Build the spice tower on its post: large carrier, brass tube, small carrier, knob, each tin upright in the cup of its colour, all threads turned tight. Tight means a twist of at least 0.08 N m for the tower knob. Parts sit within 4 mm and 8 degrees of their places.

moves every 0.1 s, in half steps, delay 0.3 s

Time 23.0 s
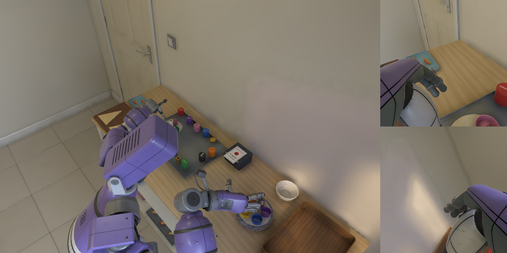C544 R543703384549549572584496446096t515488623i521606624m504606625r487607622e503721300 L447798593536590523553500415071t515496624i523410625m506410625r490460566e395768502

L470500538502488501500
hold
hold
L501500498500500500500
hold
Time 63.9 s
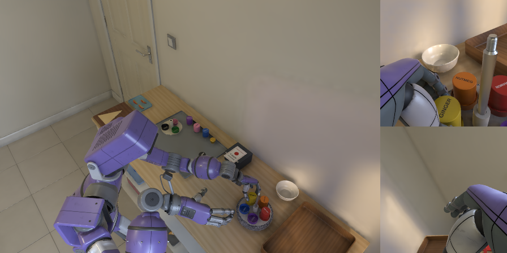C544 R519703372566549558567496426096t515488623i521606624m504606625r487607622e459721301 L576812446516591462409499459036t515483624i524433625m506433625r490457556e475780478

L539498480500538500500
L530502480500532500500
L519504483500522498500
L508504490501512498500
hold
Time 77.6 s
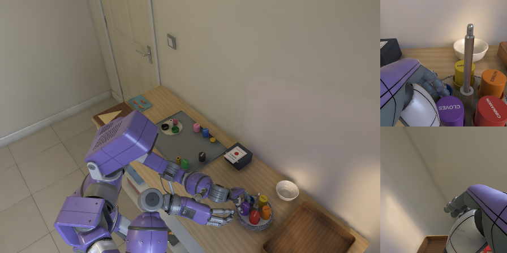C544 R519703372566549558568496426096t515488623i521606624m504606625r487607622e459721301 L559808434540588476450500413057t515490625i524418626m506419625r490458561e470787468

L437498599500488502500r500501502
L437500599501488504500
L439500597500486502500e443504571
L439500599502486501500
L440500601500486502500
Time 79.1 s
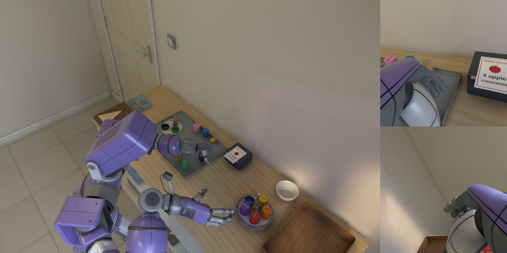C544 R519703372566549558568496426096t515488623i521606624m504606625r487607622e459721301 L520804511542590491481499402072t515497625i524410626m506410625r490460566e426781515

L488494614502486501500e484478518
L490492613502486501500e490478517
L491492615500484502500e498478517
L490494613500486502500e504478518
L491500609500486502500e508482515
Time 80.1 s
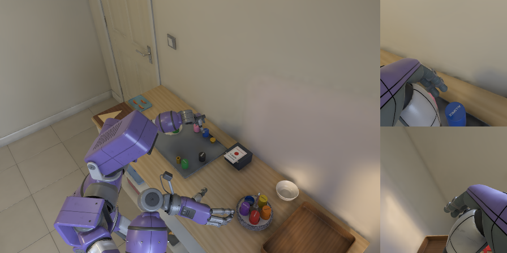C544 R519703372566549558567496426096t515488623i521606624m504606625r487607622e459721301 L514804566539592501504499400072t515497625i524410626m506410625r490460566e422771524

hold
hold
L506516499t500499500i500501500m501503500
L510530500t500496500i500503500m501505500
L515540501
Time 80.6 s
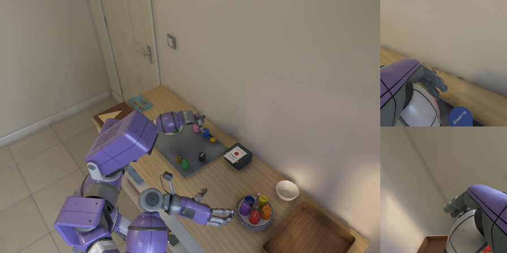C544 R519703372566549558567496426096t515488623i521606624m504606625r487607622e459721301 L513808569539592502506500400072t515497625i524410626m506410625r490460566e423771524

L516538500i500503500m500505500
L514536499t500497500i500503500m500505500
L512532499t500497500i500503500m500505500
L510524500t500496500i500504500m500505500
L506516501i500504500m500505500
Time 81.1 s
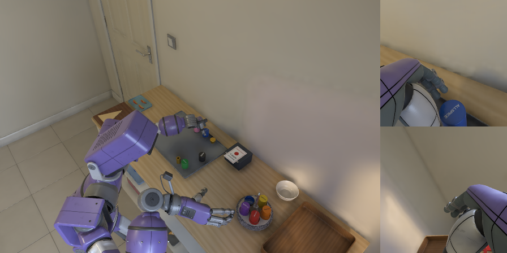C544 R519703372566549558567496426096t515488623i521606624m504606625r487607622e459721301 L517817569539592502506500400062t515493625i524414626m507417625r490460566e426774521

Lt500496500i500504500m500505500
Lt500496500i500505500m500505500
L500500500t500496500i500505500m500505500
Lt500496500i500506500m500505500
L500500500498500500500t500496500i500506500m500505500
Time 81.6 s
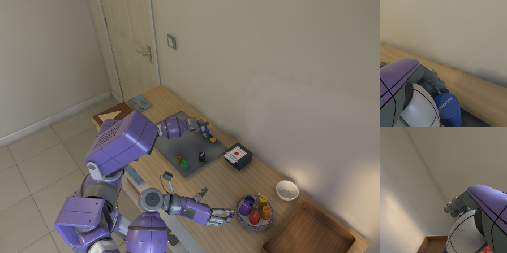C544 R519703372566549558567496426096t515488623i521606624m504606625r487607622e459721301 L518820569539592502506500400052t515488625i524419626m507424625r490460566e428776520

L500500500t500495500i500506500m500505500
Lt500495500i500506500m500505500
Lt500500499i500507500m500501500
Li500507500
Lt500495499i499502499m500503499
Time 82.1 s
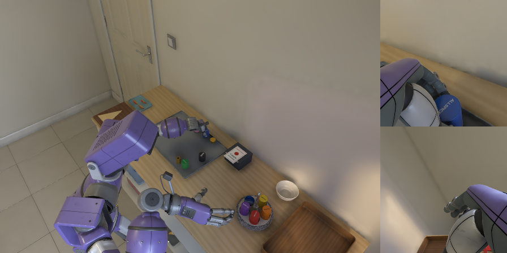C544 R519703372566549558567496426096t515488623i521606624m504606625r487607622e459721301 L518820569539592502506499400038t515483625i524429626m507431626r490460566e428775520

L500496500t501488499i499502499m500505499r500500498
L500474500t501485498i499503498m499505498r500500497
L502444500t501488499e495478515
L504418491500502500500i499506499m500506498r500500497e497470521
L509404477500506500500t500488498r500500497e499468523
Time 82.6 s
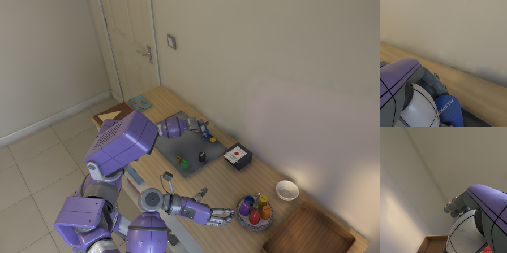C544 R519703372566549558567496426096t515488623i521606624m504606625r487607622e459721301 L518820569539592502506499400036t515483624i524431626m507432626r490460565e428775520

L521414450500514500500t500487498m500507498e504476518
L532434427500520500500t501485497i499507498r500500497
L540464408500524502500m499508497
L542482401500526502500r500499497
L543492397500528502500t501486498
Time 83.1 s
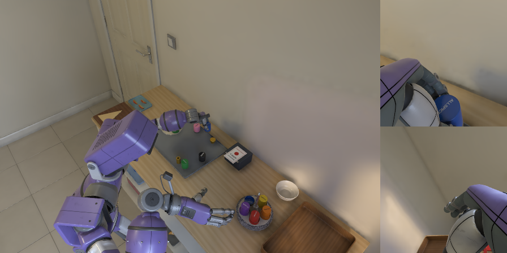C544 R519703372566549558567496426096t515488623i521606624m504606625r487607622e459721301 L522799559539592499497500400036t515482624i523431626m506432626r490460560e429769525

L545492397500530500500e529502493
L544492399500528500500r500499499e533500492
L543490397500528502500
L543492397500528502500
L543492397498528500500r500499499
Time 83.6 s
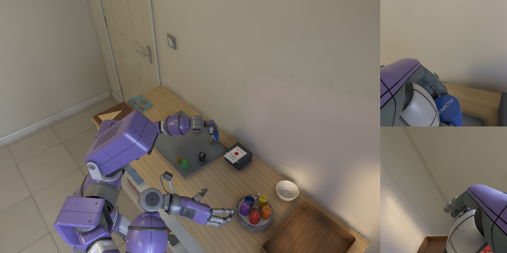C544 R519703372566549558567496426096t515488623i521606624m504606625r487607622e459721301 L532796536537593492476501403035t515482624i523432625m506432625r490459557e434770524

L545492397498528500500
L544490399500528500500
L544492399500528502500
L544492399500528502500
L545492397500530500500
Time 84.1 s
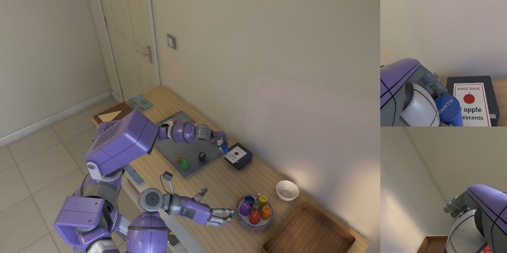C544 R519703372566549558567496426096t515488623i521606624m504606625r487607622e459721301 L543793509532593483453501412035t515482624i523432625m506432625r490457556e445772519

L545492397500528500500e554504460
L543492397500528500500
L545490397500528500500
L544490399500528500500t500485498
L543494397500528502500
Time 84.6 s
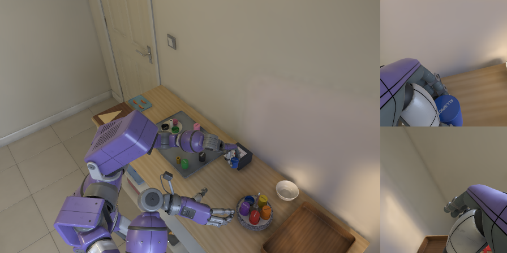C544 R519703372566549558567496426096t515488623i521606624m504606625r487607622e459721301 L554792483526594477433501426035t515482624i523432625m506432625r490457556e459774508

L541500404500526502500
L537508415500522500500
L526526438498516500500
L515538459498510500500
L506532482500506498500
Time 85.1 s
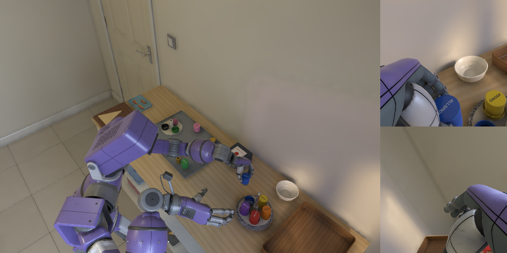C544 R519703372566549558567496426096t515488623i521606624m504606625r487607622e459721301 L566791455518594472416500446035t515482625i523432625m506432625r490457556e475774491

L501512496500502498500
hold
hold
L508516490
L514532480498500499500
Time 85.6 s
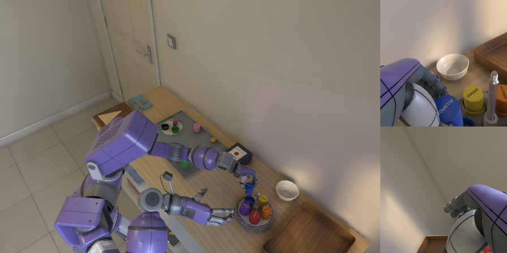C544 R519703372566549558567496426096t515488623i521606624m504606625r487607622e459721301 L568796450517594470413500450035t515482625i523432625m506432625r490457556e476775488

L513546478496500499500e500508484
L509548486e497508488
L504544493e494508491
L501542498e492512494
L500534500
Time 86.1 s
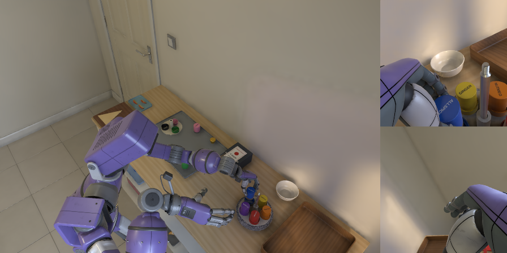C544 R519703372566549558567496426096t515488623i521606624m504606625r487607622e459721301 L570803446517593469413499450035t515482625i523432625m506432625r490457556e476776485

L500530500
L500514500
hold
hold
Lt500489498i500505499m500505498
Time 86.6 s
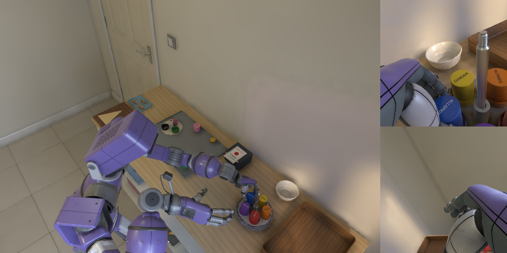C544 R519703372566549558567496426096t515488623i521606624m504606625r487607622e459721301 L571812445517593468413499450035t515482625i523432625m506432625r490457556e474779484

L498500499t500496500i500502500m500502500
Lt500501500i500499500m500499500
Lt500501500i500499500m500499500
Lt500502500i500498500m500498500
Lt500502500i500498500m500498500
L500496500t500502500i500498500m500498500
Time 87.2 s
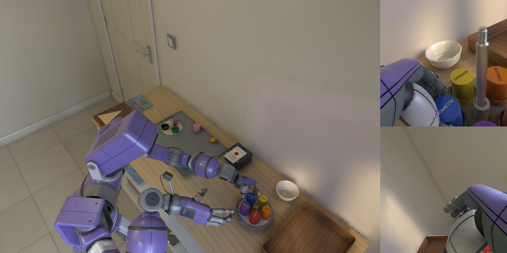C544 R519703372566549558567496426096t515488623i521606624m504606625r487607622e459721301 L570812445518593468413499450039t515484625i524430625m506431625r490457556e474779484

L497472505t500506500i500491500m500491500r500501503
L495444512t500503500m500491500r500502506
L489420523t500501500r500503507
L482412535t500498500r500501506
L468426557500498500500r500500504
L457448578e470484571
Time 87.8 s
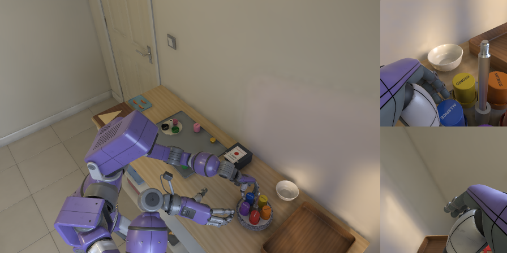C544 R519703372566549558567496426096t515488623i521606624m504606625r487607622e459721301 L569805447518593468413499450053t515489625i524421626m506421626r490459560e475777487

L450480592499496502500
L448494601498496500500r500500501
L448506599498496500500
L446504599500496500500
L445504597500496500500
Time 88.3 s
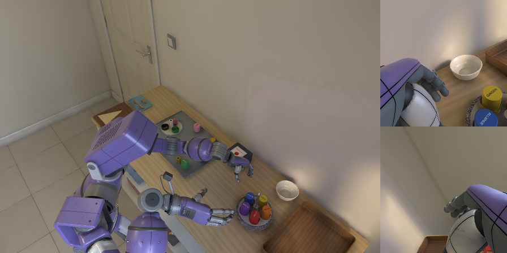C544 R519703372566549558568496426096t515488623i521606624m504606625r487607622e459721301 L561791462519593469414500448052t515487625i524420626m506420625r490460565e469774500

L441506596500496500500
L434508594500496500500
L429508589500494500500e406458564
L423510580e404456554
L419512573500496500500e400468536
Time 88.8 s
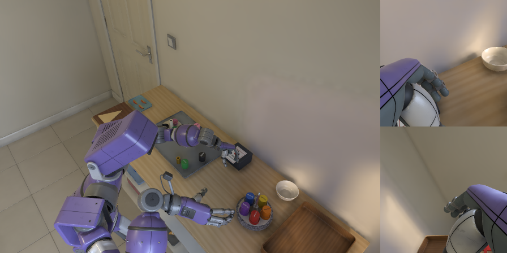C544 R519703372566549558568496426096t515488623i521606624m504606625r487607622e459721301 L547792487520593469416500445052t515487625i524420626m506420625r490460566e450771518

L411514565498496500500e392492513
L404514556498494500500
L396518547500494502500
L394518538500494502500
L392518528500494502500
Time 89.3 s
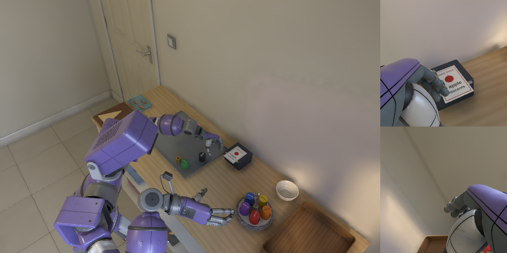C544 R519703372566549558568496426096t515488623i521606624m504606625r487607622e459721301 L524795509522592469419500442052t515487625i524420626m506420625r490460566e418764528

L390520522500494500500
L387522519500494500500
L389522516
L395528515499496502500
L408534512498496500500
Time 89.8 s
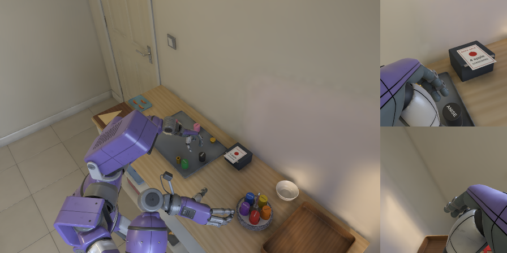C544 R519703372566549558568496426096t515488623i521606624m504606625r487607622e459721301 L497799517524592470422500438052t515487625i524420626m506420625r490460566e389769516

L436544507
L460550505500498500500
L484536502
L496514501
hold
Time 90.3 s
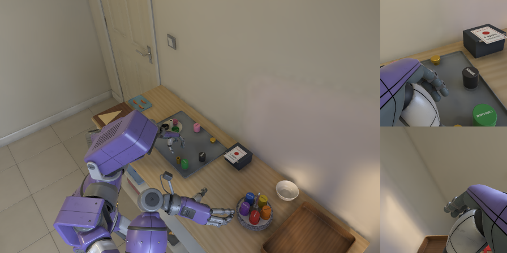C544 R519703372566549558567496426096t515488623i521606624m504606625r487607622e459721301 L475808520526592470424500435052t515487625i524420626m506420625r490460566e370767502

hold
L503516495t500497500i500503500m501503500
L506532492t500495500i500505500m501505500
L510540489t500495500i500505500m500505500
L511540487500500502500t500495500i500505500m500505500
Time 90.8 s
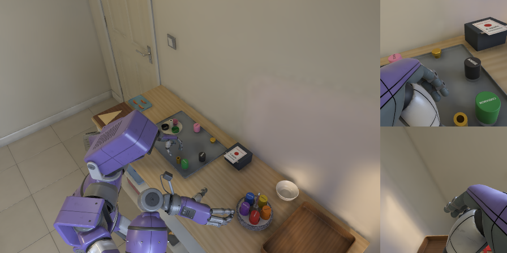C544 R519703372566549558567496426096t515488623i521606624m504606625r487607622e459721301 L474811520525592470424500435052t515487625i524420626m506420625r490460566e370768501

L509538487t500495500i500506500m500505500
L508532490t500495500i500506500m500505500
L506524492t500495500i500506500m500505500
L503516495t500494500i500506500m500505500
L501508498t500494500i500506500m500505500
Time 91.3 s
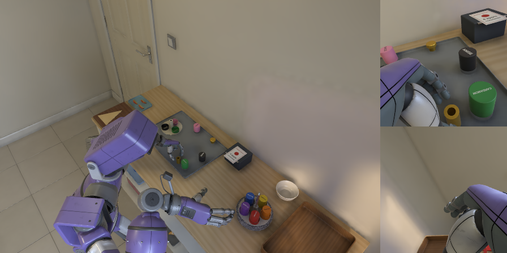C544 R519703372566549558567496426096t515488623i521606624m504606625r487607622e459721301 L476820518525592470424499435038t515480625i524428626m506427625r490460566e372772498

Lt500494500i500506500m500505500
Lt500494500i500506500m500506500
Lt500494500i500506500m500506500
Lt500499499i500501499m500506499
Lt500495498i499504498m500501499
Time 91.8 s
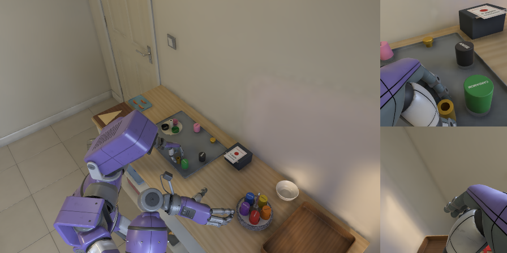C544 R519703372566549558567496426096t515488623i521606624m504606625r487607622e459721301 L477824517525592471424500435020t515472625i524437626m506436626r490460566e373775497

Lt501489497i499506498m500502498r500500499
Lt501484496i499508498m500504498r500500497
Lt502487497i499507499
Lr500500497
Li498507498r500500497
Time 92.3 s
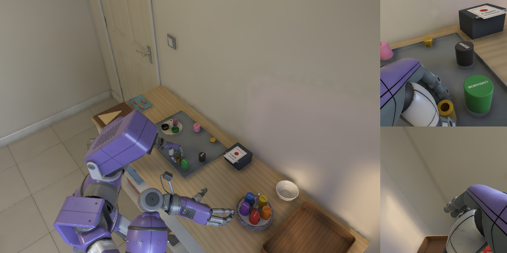C544 R519703372566549558567496426096t515488623i521606624m504606625r487607622e459721301 L477824517525592471424499435017t514470625i524439626m507439625r490460566e373775497

hold
L500496500r500500497
L502474500
L506446501r500499497
L526424498e513484538
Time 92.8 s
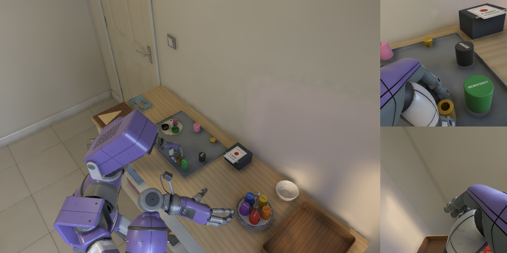C544 R519703372566549558567496426096t515488623i521606624m504606625r487607622e459721301 L477824517525592471424499435016t514470625i524439626m507439625r490460561e373775497

L548420493500502500500
L573428489500504500500t502486496i499508497m499505498r500499498
L591442486500504500500t502485496i499509497m499506498
L600458486500504500500t503484496r500499499
L603462485502504500500i498509497
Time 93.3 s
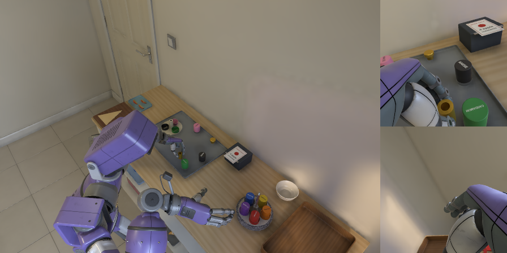C544 R519703372566549558567496426096t515488623i521606624m504606625r487607622e459721301 L483808516524592470423500436016t514470625i524439626m507439625r490459557e380773507

L603464482502504500500m500506497
L604462477502506500500
L602464469
L597464460501504498500
L590466448501504498500
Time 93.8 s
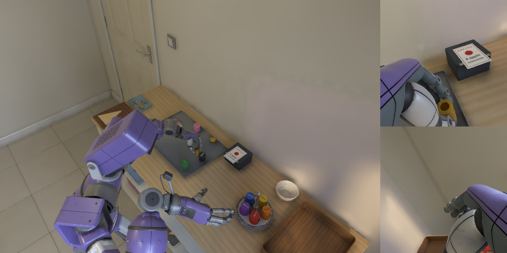C544 R519703372566549558567496426096t515488623i521606624m504606625r487607622e459721301 L509797511523593470421500439016t515470625i524439626m506439625r490457556e409772522

L588466440500506498500
L582468431500506500500
L577470426
L573470417500504498500
L570470413500506498500
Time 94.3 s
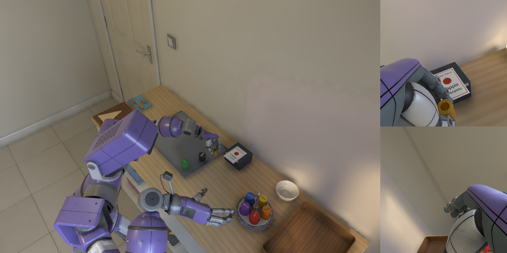C544 R519703372566549558567496426096t515488623i521606624m504606625r487607622e459721301 L533789500522593470419500442016t515470625i524439626m506439625r490457556e437766525

L566472408501506498500
L562474407502504500500
L558474406502504500500
L554474407500504498500
L551476403500504498500
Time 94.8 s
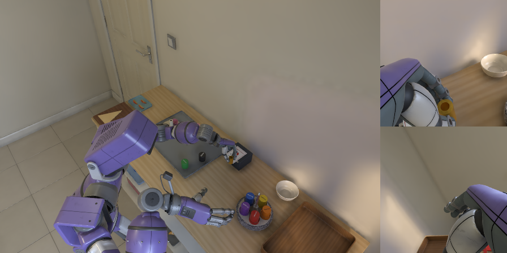C544 R519703372566549558567496426096t515488623i521606624m504606625r487607622e459721301 L549782481521593470417501445016t515470625i524439626m506439625r490457556e457769515

L549478404500504500500
L546480409502504500500
L541482414
L534484426500502498500
L527488440500504498500
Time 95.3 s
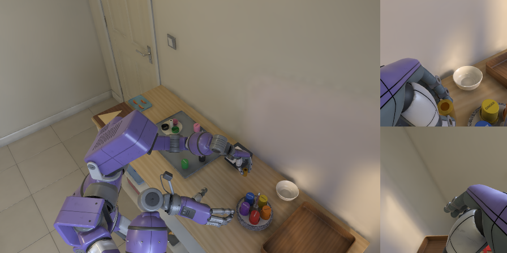C544 R519703372566549558567496426096t515488623i521606624m504606625r487607622e459721301 L563776456520593470415501448016t515470625i524439626m506439625r490457556e477768495

L516492465
hold
Lt501485495
hold
hold
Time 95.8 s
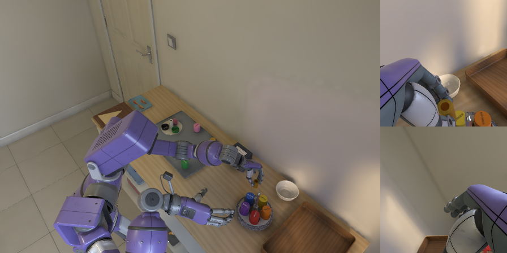C544 R519703372566549558567496426096t515488623i521606624m504606625r487607622e459721301 L571773439519594470413502450016t515470625i524439626m506439625r490457556e486765481

hold
L510504483
L521506468e516486473
L522510464500498502500
L515514476
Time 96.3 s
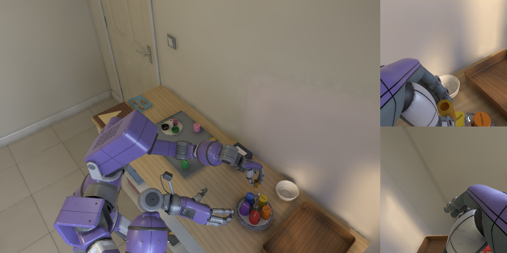C544 R519703372566549558567496426096t515488623i521606624m504606625r487607622e459721301 L571773439520593470413502450016t514470625i524439626m506439625r490457556e487764480

L507518488
L501516498
L500516500
L500520500
L500536500
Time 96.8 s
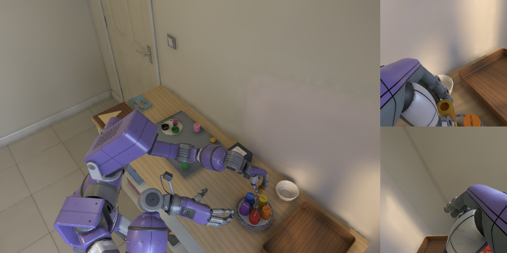C544 R519703372566549558567496426096t515488623i521606624m504606625r487607622e459721301 L575776433519594470414501450016t514470625i524439626m506439625r490457556e489763475

L500554500
L500574500
L500584500t503485496
L500580500
L498574500
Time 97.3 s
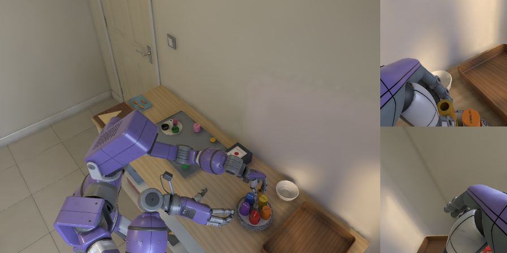C544 R519703372566549558567496426096t515488623i521606624m504606625r487607622e459721301 L575784433519594470414501449016t514470625i524439626m506439625r490457556e487767476

L500556500e488516503
L500542500
L500522500
hold
L500502500
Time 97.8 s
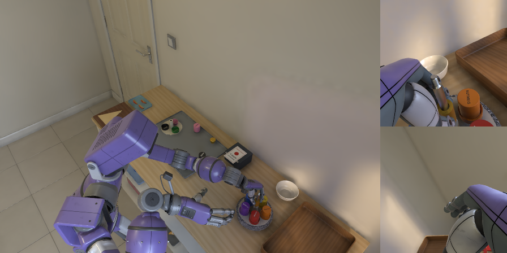C544 R519703372566549558567496426096t515488623i521606624m504606625r487607622e459721301 L575803433519594470414501450016t515470625i524439626m506439625r490457556e482774475

hold
Lt502488497i499507498m500504499
L498500499t500496499i500502499m500501499
Lt500501500i500499500m500499500
L498502499m500499500
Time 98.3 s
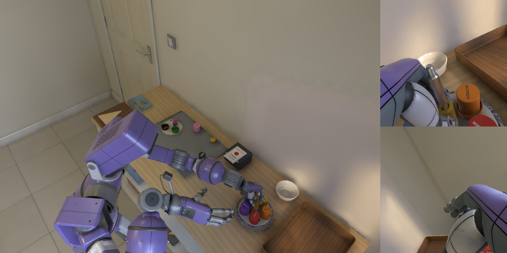C544 R519703372566549558567496426096t515488623i521606624m504606625r487607622e459721301 L575805433519594470414502449016t515470625i524439626m506439625r490457556e481774475

Lt500502500i499499500m500498500
Lt500503500i500498500m500498500
Lt500506500i500493500m500494500r500501501
L500496500t500501500i500497500m500498500r500501504
L497474505t500504500i499494500m500494500r500501505
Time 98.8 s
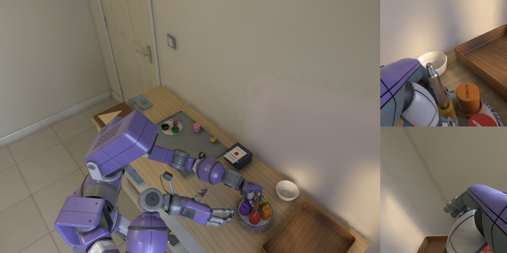C544 R519703372566549558567496426096t515488623i521606624m504606625r487607622e459721301 L575806433519594470414502449021t515472625i524436626m506436625r490457556e481775475

L494448510t500508500i499491499m500490500r500501506
L489420521500498498500t500512500i500488499m500487500r500501505
L481410533500496500500r500501504
L471424558500486500500e497484546
L462454581500478500500r500500502
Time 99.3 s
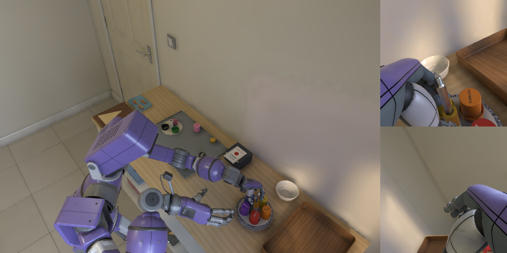C544 R519703372566549558567496426096t515488623i521606624m504606625r487607622e459721301 L573797435520594471414502449042t515482625i524424625m506424625r490459563e482773478

L457484597500472500500
L455500603498468499500
L453510604498466499500
L453512604500466500500
L452514602502468500500e452504557
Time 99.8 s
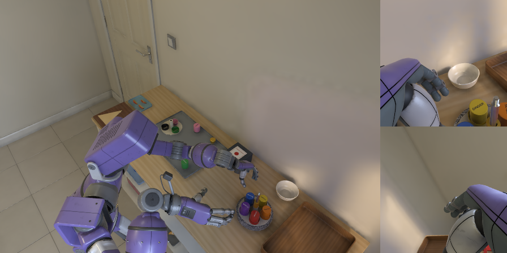C544 R519703372566549558568496426096t515488623i521606624m504606625r487607622e459721301 L565785452525593474423502436052t515487625i524420625m506420625r490460566e479772488

L454514601500468500500
L454512601500468500500
L450512602500466498500
L448512601500466498500
L447512597500466500500
